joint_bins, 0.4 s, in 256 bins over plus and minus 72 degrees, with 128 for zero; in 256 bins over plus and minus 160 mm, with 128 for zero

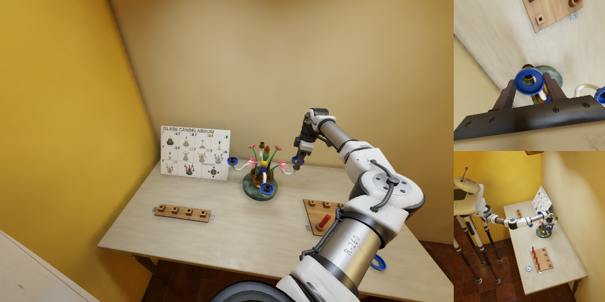R joints 38 100 -95 61 -77 90 -69, 885 -84 1004, -1 3 -100, -100 -2 1, 56. Torso joints 680. Base. Camera 250 32 1485, 73 29 -62, 37 -93 0

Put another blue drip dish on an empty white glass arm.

128 128 128 127 128 128 127 107 128 128 128 128
